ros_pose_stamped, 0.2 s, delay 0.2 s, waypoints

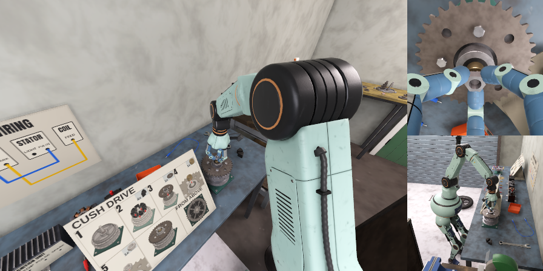R 456 -114 1010, 1 0 -100, -59 81 -1, 14, tips 0 -15 146, 13 8 146, -13 8 146. Base. Camera 49 170 1534, 69 -36 -63, -46 -89 0
pose: {position: {x: 0.4558, y: -0.1136, z: 1.0102}, orientation: {x: -0.308, y: 0.952, z: -0.002, w: 0.004}}
gripper: {position: 0.0138}
thumb: {thumb_x: 0.0000, thumb_y: -0.0148, thumb_z: 0.1463}
index: {index_x: 0.0128, index_y: 0.0075, index_z: 0.1459}
middle: {middle_x: -0.0127, middle_y: 0.0081, middle_z: 0.1463}
base: {forward: 0.0000, left: 0.0000, turn_left: 0.000}

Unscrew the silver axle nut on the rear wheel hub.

pose: {position: {x: 0.4558, y: -0.1136, z: 1.0109}, orientation: {x: -0.529, y: 0.849, z: 0.000, w: 0.003}}
gripper: {position: 0.0252}
thumb: {thumb_x: 0.0000, thumb_y: -0.0207, thumb_z: 0.1464}
index: {index_x: 0.0176, index_y: 0.0105, index_z: 0.1462}
middle: {middle_x: -0.0178, middle_y: 0.0106, middle_z: 0.1466}
base: {forward: -0.0006, left: 0.0002, turn_left: 0.000}
